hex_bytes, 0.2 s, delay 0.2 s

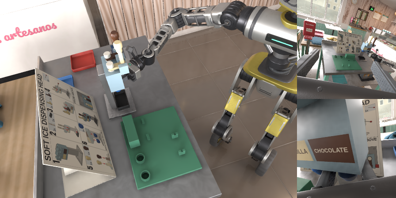R -236 699 671, -76 0 -65, -65 0 76, 42. L 517 438 274, -99 7 9, 8 -8 99, 110. Camera 833, -8 78 62, 99 11 0

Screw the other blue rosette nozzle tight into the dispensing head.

7F68037398008008009F8800800801800800800000
